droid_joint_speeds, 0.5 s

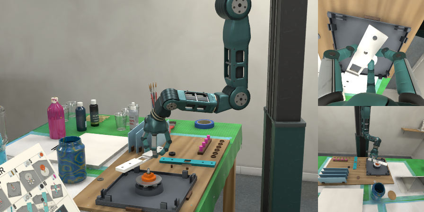R joints -20 -9 110 -35 -78 -125, 369 32 149, 0 -4 -100, -81 58 -3, 39, tips 0 -44 153, 17 10 150, -17 10 149. Torso joints 832. Base. Camera 255 1608 753, 6 -97 -25, -100 -6 -3

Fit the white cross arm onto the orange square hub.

[0.05, -0.12, -0.03, 0.26, 0.48, -0.52, 0.84, 0.000, 0.000, 0.000, 0.000, 0.000, 0.002, 0.000, -0.002, 0.000, 0.000, 0.000, 0.000, 0.000]
